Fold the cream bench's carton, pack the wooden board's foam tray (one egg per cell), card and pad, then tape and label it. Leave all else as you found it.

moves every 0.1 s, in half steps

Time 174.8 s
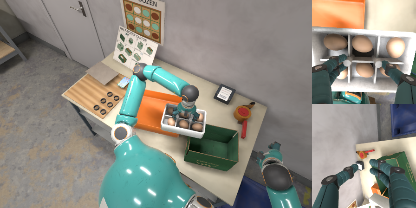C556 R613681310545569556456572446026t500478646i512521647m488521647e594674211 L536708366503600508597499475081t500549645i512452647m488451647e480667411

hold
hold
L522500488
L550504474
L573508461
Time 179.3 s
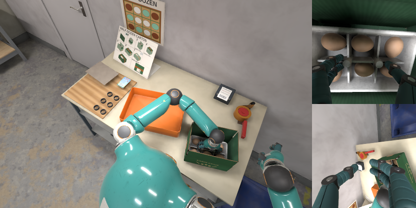C556 R613681309546569555456572447026t500478646i512521647m488521647e595674210 L577767344506600507597496475097t500558645i512445647m488444647e522696392

hold
hold
hold
Lt500499500
Lt500498500
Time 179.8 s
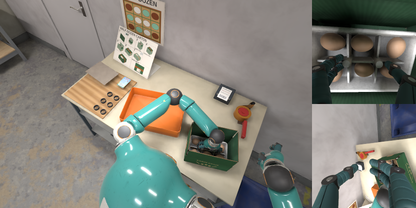C556 R613681309546569555456572447026t500478646i512521647m488521647e595674210 L577767344506600507597496475096t500558645i512445647m488444647e522696392

hold
Lt500498501
Lt500498501
Lt500497501
L499502501
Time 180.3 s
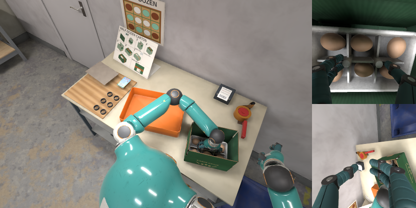C556 R613681309546569555456572447026t500478646i512521647m488521647e595674210 L577767344506600507597496475096t500558646i512445647m488444647e522696392

hold
hold
hold
Lt500497500
hold
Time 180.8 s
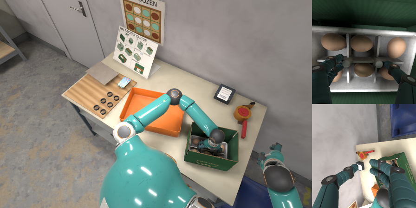C556 R614681309546569555456572447026t500478646i512521647m488521647e595674210 L577767344506600507597496475095t500557646i512445647m488444647e522696392

hold
hold
hold
hold
hold
